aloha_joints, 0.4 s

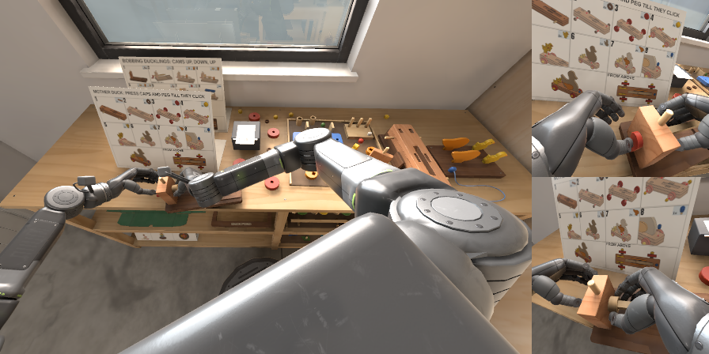R joints 62 17 -93 101 10 -67 142, 475 93 66, 22 67 -71, 90 -42 -11, 26, tips 15 25 125, 21 67 126, 4 65 125, -12 60 121, -28 62 109. L joints 43 44 -52 78 106 -44 -1, 523 153 63, -23 -70 -67, -95 31 0, 40, tips 15 -20 124, 21 -75 125, 4 -75 125, -12 -75 122, -27 -77 110. Torso joints 325. Base. Head -27 55. Camera 66 -31 603, 49 -26 -83, -46 -89 1
[0.745, 0.761, -0.899, 1.353, 1.858, -0.773, -0.019, 0.42, 0.015, -0.020, 0.124, 0.021, -0.075, 0.125, 0.004, -0.075, 0.125, -0.012, -0.075, 0.122, -0.027, -0.077, 0.110, 1.076, 0.302, -1.627, 1.762, 0.176, -1.165, 2.478, 0.27, 0.015, 0.025, 0.125, 0.021, 0.067, 0.126, 0.004, 0.065, 0.125, -0.012, 0.060, 0.121, -0.028, 0.062, 0.109, 0.325, 0.000, 0.000, 0.000, -0.475, 0.968]

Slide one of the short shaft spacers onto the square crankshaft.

[0.746, 0.762, -0.900, 1.356, 1.857, -0.772, -0.016, 0.42, 0.015, -0.020, 0.124, 0.022, -0.074, 0.125, 0.004, -0.075, 0.125, -0.012, -0.076, 0.122, -0.027, -0.077, 0.110, 1.096, 0.336, -1.621, 1.822, 0.204, -1.196, 2.466, 0.42, 0.015, 0.019, 0.125, 0.021, 0.075, 0.126, 0.004, 0.074, 0.126, -0.012, 0.073, 0.121, -0.028, 0.075, 0.110, 0.324, 0.000, 0.000, -0.001, -0.476, 0.967]
